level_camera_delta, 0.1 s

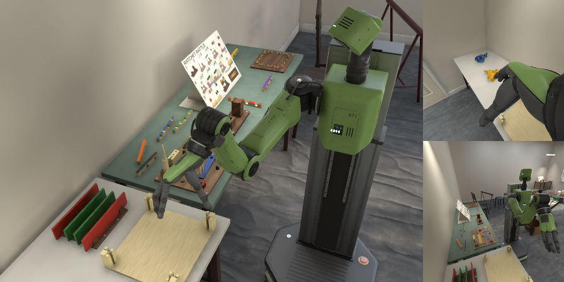R -101 725 675, 11 86 -51, -98 0 -21, 96, tips 15 -12 123, 21 106 124, 4 106 125, -13 107 122. Base. Camera 1131, -3 61 79, 100 5 0

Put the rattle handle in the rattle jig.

R500500500500500500500t500500500i500500500r500500500 B440500500
